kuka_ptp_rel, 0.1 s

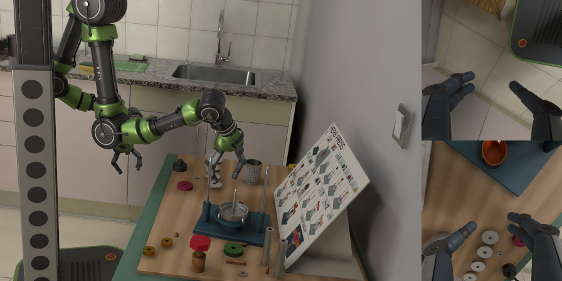R joints 36 2 118 28 -91 141, 440 -425 908, -2 0 -100, -98 -18 2, 53, tips 0 -35 145, 12 35 146, -12 35 146. L joints 3 -29 100 0 -97 0, 232 228 641, 24 1 -97, -97 -5 -25, 59, tips 0 39 145, 12 -37 146, -12 -37 146. Torso joints 627. Base. Camera 5 -1633 1500, 28 89 -35, 96 -27 9

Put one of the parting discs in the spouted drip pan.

R: PTP_REL {A1 -2.42, A2 -1.55, A3 1.07, A4 -1.16, A5 1.20, A6 1.33}
R: GRIP(53.5)
L: GRIP(59.6)
